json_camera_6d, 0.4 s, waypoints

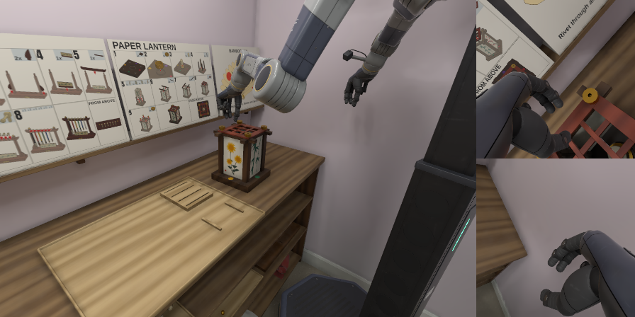R 452 -227 938, -3 91 42, 3 -42 91, 34, tips 15 23 125, 24 71 126, 6 71 125, -10 40 67, -21 39 60. L -25 -169 948, -2 91 42, 58 35 -74, 34, tips 15 -22 124, 24 -71 125, 6 -72 125, -10 -41 66, -21 -40 59. Base. Camera 498, 3 -91 -41
{"right": {"position": [0.452, -0.227, 0.938], "rotation": [-0.999, -0.037, 0.018, 0.032, -0.416, 0.909], "gripper": 0.034, "thumb": [0.015, 0.023, 0.125], "index": [0.024, 0.071, 0.126], "middle": [0.006, 0.071, 0.125], "ring": [-0.010, 0.040, 0.067], "little": [-0.021, 0.039, 0.060]}, "left": {"position": [-0.025, -0.169, 0.948], "rotation": [0.816, -0.223, 0.533, 0.577, 0.354, -0.736], "gripper": 0.034, "thumb": [0.015, -0.022, 0.124], "index": [0.024, -0.071, 0.125], "middle": [0.006, -0.072, 0.125], "ring": [-0.010, -0.041, 0.066], "little": [-0.021, -0.040, 0.059]}, "base": [0.000, 0.000, 0.000]}

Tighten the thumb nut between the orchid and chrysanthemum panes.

{"right": {"position": [0.452, -0.226, 0.938], "rotation": [-0.999, -0.038, 0.018, 0.032, -0.416, 0.909], "gripper": 0.034, "thumb": [0.015, 0.023, 0.125], "index": [0.024, 0.071, 0.126], "middle": [0.006, 0.071, 0.125], "ring": [-0.010, 0.041, 0.066], "little": [-0.021, 0.039, 0.060]}, "left": {"position": [-0.044, -0.155, 0.925], "rotation": [0.195, -0.401, 0.895, 0.980, 0.103, -0.168], "gripper": 0.035, "thumb": [0.015, -0.022, 0.124], "index": [0.024, -0.072, 0.125], "middle": [0.006, -0.072, 0.125], "ring": [-0.010, -0.041, 0.066], "little": [-0.021, -0.040, 0.059]}, "base": [0.000, 0.000, 0.000]}
